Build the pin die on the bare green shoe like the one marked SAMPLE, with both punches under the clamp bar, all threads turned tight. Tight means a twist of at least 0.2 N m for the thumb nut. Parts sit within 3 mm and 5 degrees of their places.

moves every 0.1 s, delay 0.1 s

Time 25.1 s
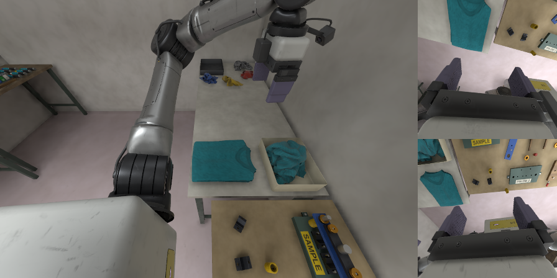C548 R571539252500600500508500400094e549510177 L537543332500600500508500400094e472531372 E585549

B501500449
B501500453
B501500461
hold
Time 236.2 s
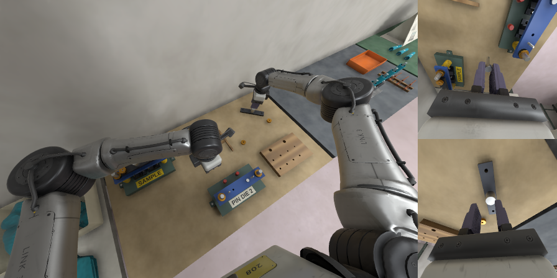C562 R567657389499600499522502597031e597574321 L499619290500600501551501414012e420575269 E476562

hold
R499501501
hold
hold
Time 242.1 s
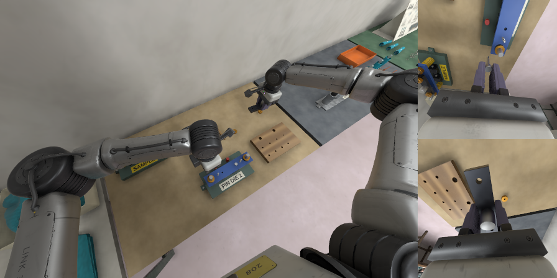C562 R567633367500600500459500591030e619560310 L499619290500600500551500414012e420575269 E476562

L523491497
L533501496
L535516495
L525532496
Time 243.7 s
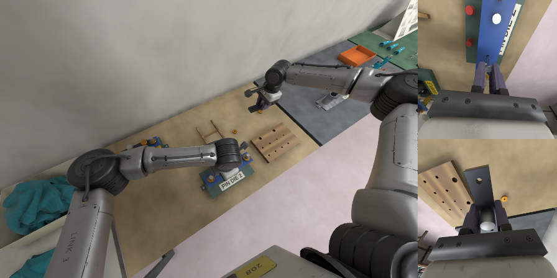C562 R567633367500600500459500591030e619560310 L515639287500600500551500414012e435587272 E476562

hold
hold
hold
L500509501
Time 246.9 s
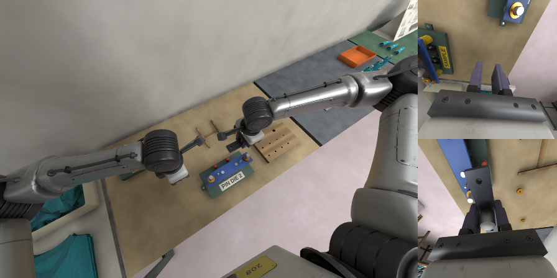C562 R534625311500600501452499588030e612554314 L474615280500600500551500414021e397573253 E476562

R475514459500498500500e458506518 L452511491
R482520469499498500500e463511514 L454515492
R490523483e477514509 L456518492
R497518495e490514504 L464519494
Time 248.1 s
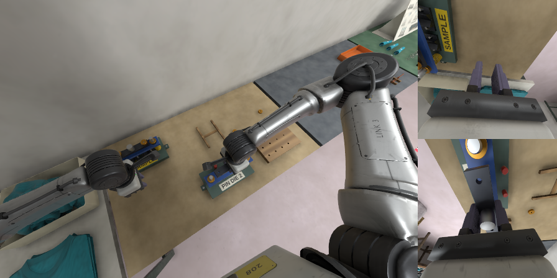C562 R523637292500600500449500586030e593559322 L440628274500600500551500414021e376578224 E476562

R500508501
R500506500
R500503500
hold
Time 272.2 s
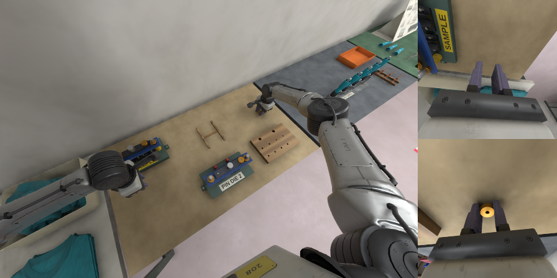C562 R581674389500600500450500586026e596590319 L440630274500600500551500414021e376579224 E476562

R493470489500498500500
R485466478500496500500
R478467467499495500500
R475471462499495500500
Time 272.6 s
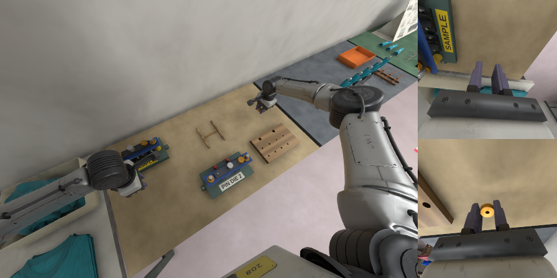C562 R576660383500600501446499584026e605578317 L441629274500600500551500414021e376579223 E476562

R473474461499495500500e521478490
R472477460499494500500e516480492
R471479459499494500500
R471481458499494500500
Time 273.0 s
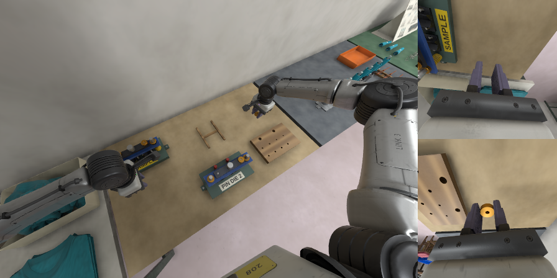C562 R565649365500600500439500579026e615568313 L440629274500600500551500414021e376578223 E476562

R471482458500493500500
R471483458500493500500
R470484458499493501500e498491501
R470485457499493501500
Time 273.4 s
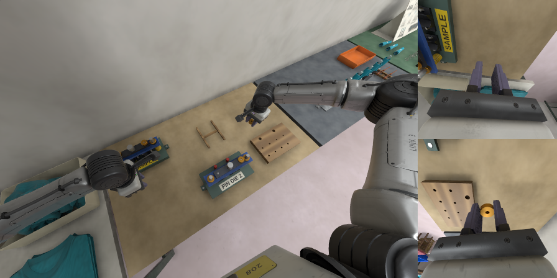C562 R552641347500600501431500573026e619564311 L440629274500600500551500414021e376578224 E476562

R470486457500493500500
R470488456499493500500
R470488457499493500500
R470488457499493500500e478492511
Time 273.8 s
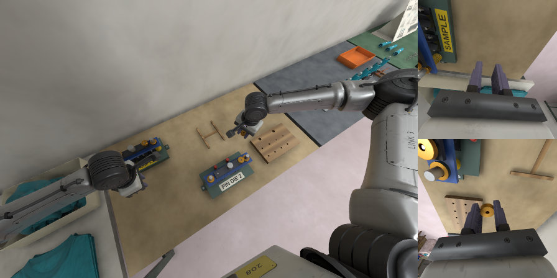C562 R539636328500600500424500565026e615562313 L440630274500600500551500414021e376579224 E476562

R470490457500493500500e473490513
R469491456500493500500
R469493456499494500500
R470495455499495500500
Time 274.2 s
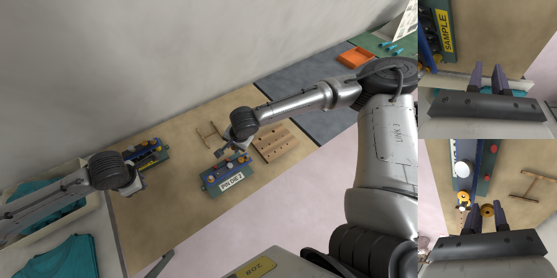C562 R526632308500600500418500557026e604559318 L440630274500600500551500414021e376579224 E476562

R470498456500495500500
R470503457500495500500e451501513
R476510466499496501500e457507508
R486517480e474512505
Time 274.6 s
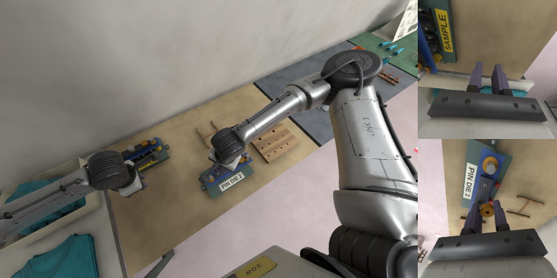C562 R513632290500600500414500551026e585558324 L440629274500600500551500414021e376578224 E476562

R495516492
R499509498
hold
R500500500500499500500
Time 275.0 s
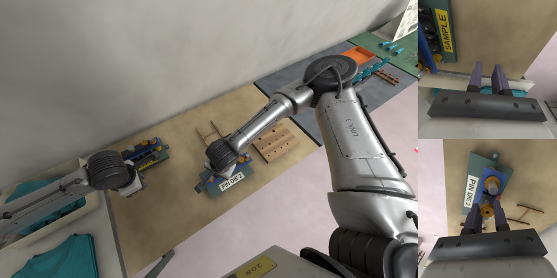C562 R511637286500600500413500550026e577563325 L440629274500600500551500414021e376579224 E476562

hold
hold
R501504500
R501509500
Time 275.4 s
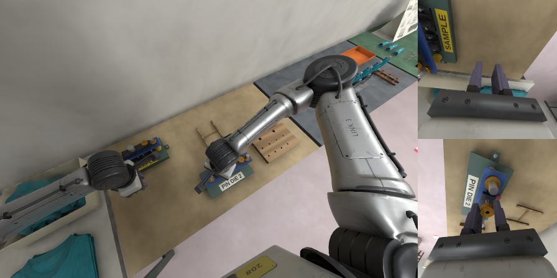C562 R511637286500600500413500549026e577563325 L440629274500600500551500414021e376579224 E476562

R501510500
R500508500
hold
hold
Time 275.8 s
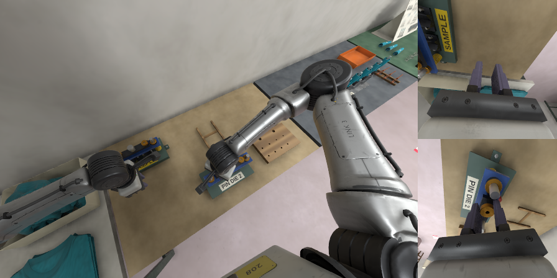C562 R511641286500600500413500549026e577565325 L440629274500600500551500414021e376579224 E476562

R500500500
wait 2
R500502500
R500504500500503500500
R500503500500515500500
R500501500500527500500
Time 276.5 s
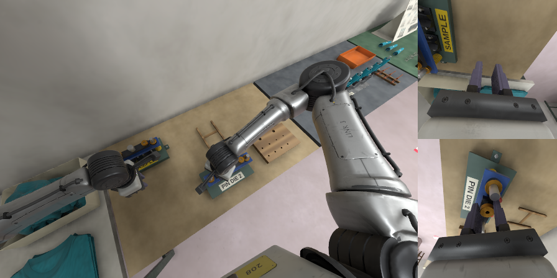C562 R511642286500600500414500551026e576566325 L440629274500600500551500414021e376579224 E476562

R500501500500533500500
R500501501500532500500e501506499
R500501501500521500500
hold
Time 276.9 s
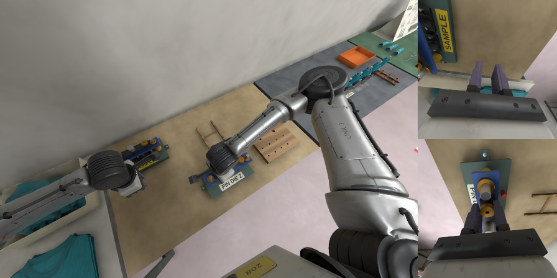C562 R511642286499600500443500582026e578569325 L440629274500600500551500414021e376579224 E476562

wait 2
R500501500500500500510
R500501500500500500503
R494501499
R483502496
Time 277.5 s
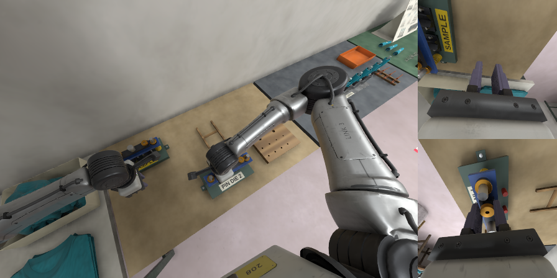C562 R511642286499600500449500586026e578570325 L440629274500600500551500414021e376579224 E476562

R482502493
R492501492
R512500498
R534500508
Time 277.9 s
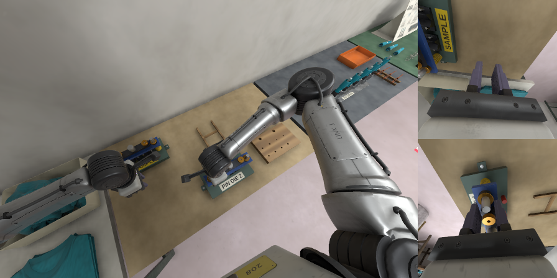C562 R506643283500600500449500586029e571571326 L440629274500600500551500414021e376579224 E476562

R535500513500500499500
R517500512
R489500504
R465500492e459501505
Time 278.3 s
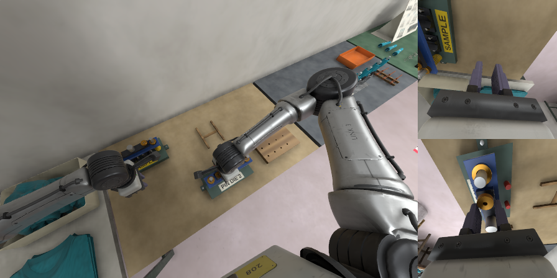C562 R516643287500600500449500586029e584570324 L441629274500600500551500414021e376579223 E476562

R465500486e455501504
R484500487
R511500496
R535500508
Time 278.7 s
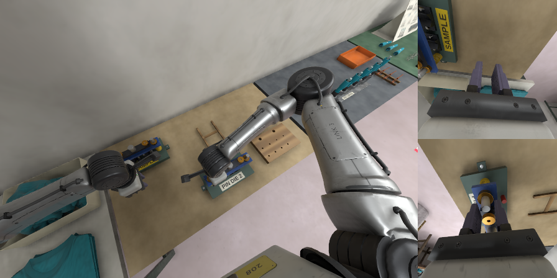C562 R505643283500600500449500586029e570571326 L440630274500600500551500414021e376579224 E476562

R536500514
R516500512
R489500504
R465500493
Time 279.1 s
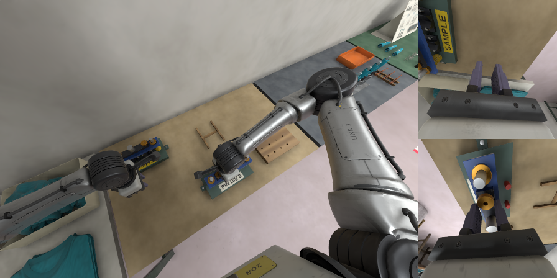C562 R516643287500600500449500586029e583570324 L441630274500600500551500414021e376579223 E476562

R465500486
R484500487
R511500496e508498500
R535500508e537493497
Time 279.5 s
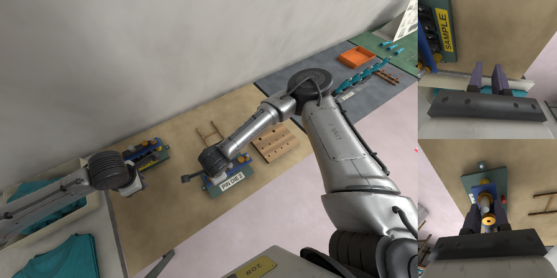C562 R505643283500600500449500586029e571572326 L440630274500600500551500414021e376579224 E476562

R535500514
R516500512
R489500504
R466500493
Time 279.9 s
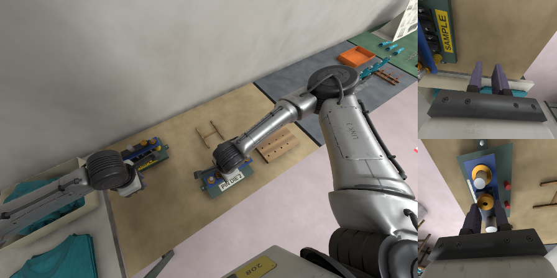C562 R516642287500600500449500586029e583568325 L441629274500600500551500414021e376578223 E476562

R466500486
R484500487
R511500496
R535500508
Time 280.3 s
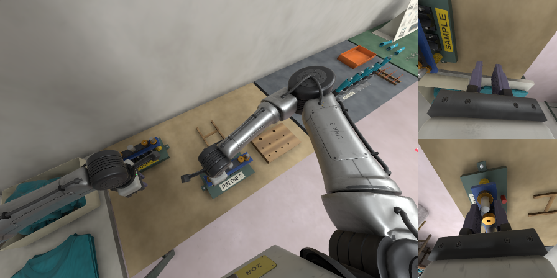C562 R505642283500600500449500586029e571570326 L440629274500600500551500414021e376578224 E476562

R535500514
R516500512
R489500504e490496502
R466500492e460500505
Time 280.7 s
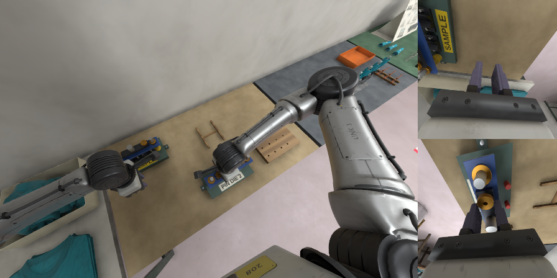C562 R516642287500600500449500586029e584569324 L441629274500600500551500414021e376578223 E476562

R465500486e456502504
R483500487e476503501
R511500496
R535500508
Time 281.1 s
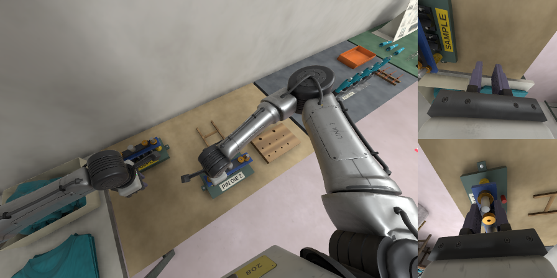C562 R505643283500600500449500586029e570570326 L440629274500600500551500414021e376579224 E476562

R535500514
R516500512
R489501504
R465500493
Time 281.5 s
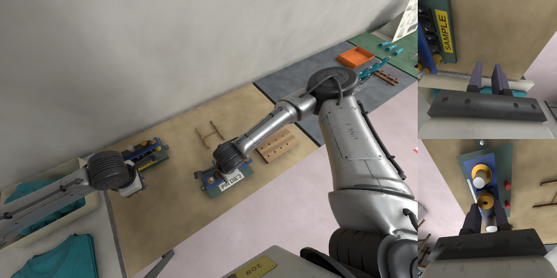C562 R516643287500600500449500586029e584569324 L441630274500600500551500414021e376579223 E476562

R465500486
R484500487
R511500496e507496500
R534500508
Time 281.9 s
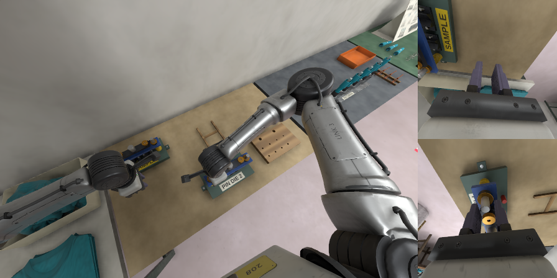C562 R506643283500600500449500586029e571571326 L440630274500600500551500414021e376579224 E476562

R534500514
R516500512
R489500504
R466500493
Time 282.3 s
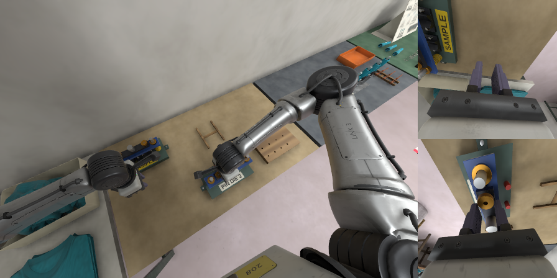C562 R516643287500600500449500586029e583569325 L441630274500600500551500414021e376579223 E476562

R465499486
R483500487
R511500496
R535500508
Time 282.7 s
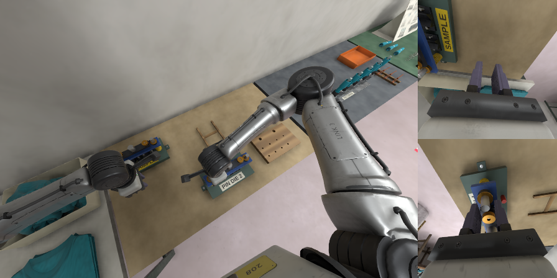C562 R506643283500600500449500586029e571571326 L440629274500600500551500414021e376579224 E476562

R534500514
R515500512e519494497
R489500503
R466500492
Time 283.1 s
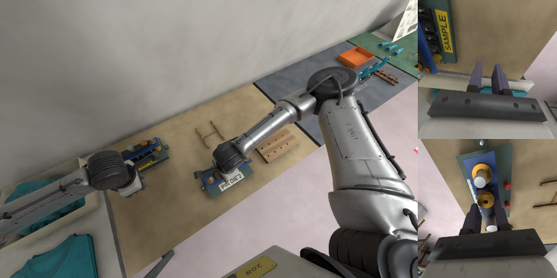C562 R516643287500600500449500586029e583569324 L441630274500600500551500414021e376579223 E476562

R466500486
R484500487
R511500496
R534500508
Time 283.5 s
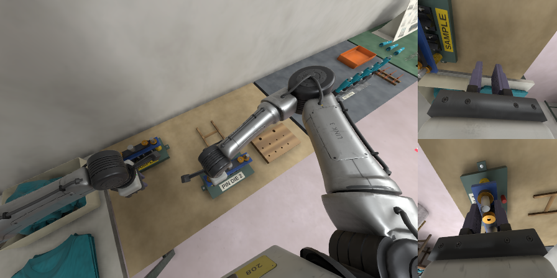C562 R506643283500600500449500586029e570570326 L440629274500600500551500414021e376579224 E476562

R535500514
R516500512
R489501504e489495502
R465500493
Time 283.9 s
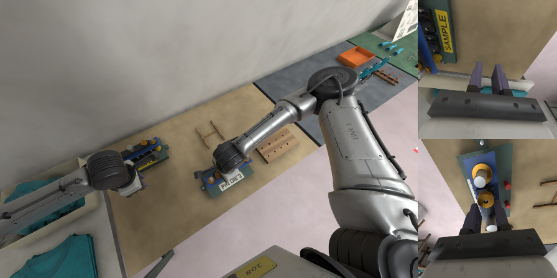C562 R516642287500600500449500586029e584569324 L441629274500600500551500414021e376579223 E476562

R465499487
R484500487
R505500494
R518500505
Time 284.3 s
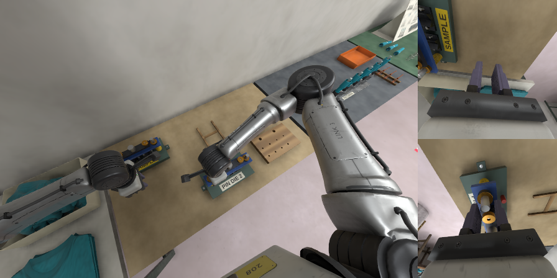C562 R505643283500600500449500586029e570570326 L440630274500600500551500414021e376579224 E476562

R517500509
hold
hold
hold
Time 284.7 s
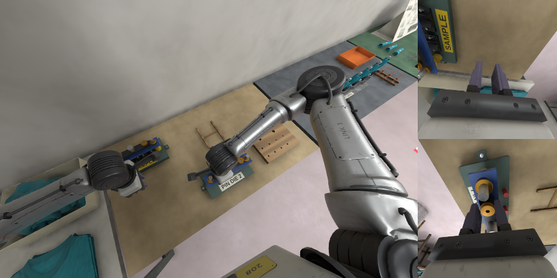C562 R511643285500600500449500586029e577569325 L441630274500600500551500414021e376579223 E476562

R500500500
R499500500
R489500498
R480500496
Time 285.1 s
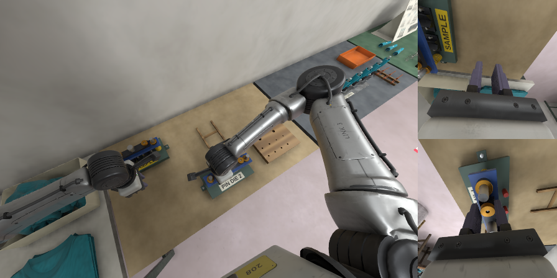C562 R510643285500600500449500586029e576569325 L441630274500600500551500414021e376579224 E476562

R485500494
R500500494
R524500502
R538500512
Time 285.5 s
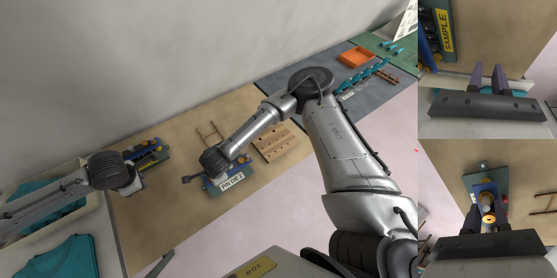C562 R507643283500600500449500586029e571570326 L440630274500600500551500414021e376579224 E476562

R527500514
R503500509
R476500498e474497504
R462500488
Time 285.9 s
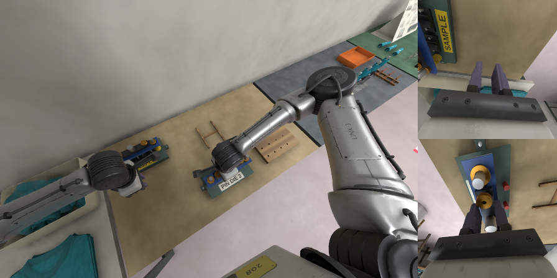C562 R514643288500600500449500586029e583569325 L441630274500600500551500414021e376579224 E476562

R473500486
R496500490
R524500502
R538500512
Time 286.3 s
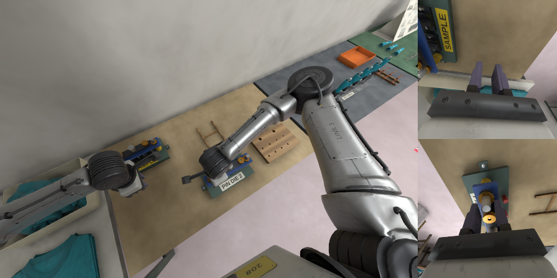C562 R507643283500600500449500586029e570570326 L440630274500600500551500414021e376579224 E476562

R527500514
R504500509
R476500498
R461500488e453502505
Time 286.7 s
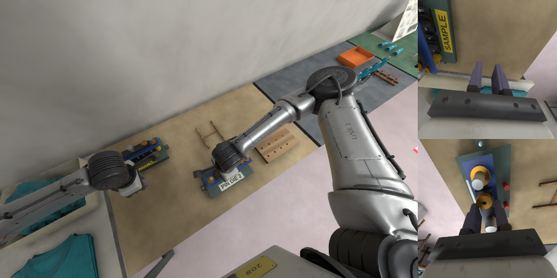C562 R514643288500600500449500586029e583569325 L441630274500600500551500414021e376579223 E476562

R473500486
R497500491
R524500502
R538500512
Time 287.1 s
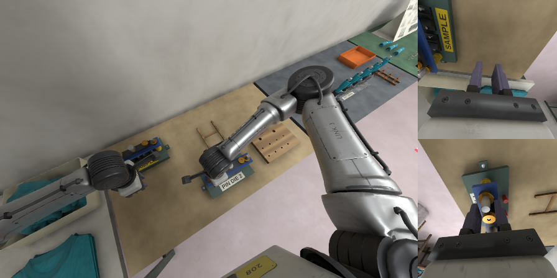C562 R507643283500600500449500586029e570570326 L440630274500600500551500414021e376579224 E476562

R527500514
R504500509
R477500498
R462500488
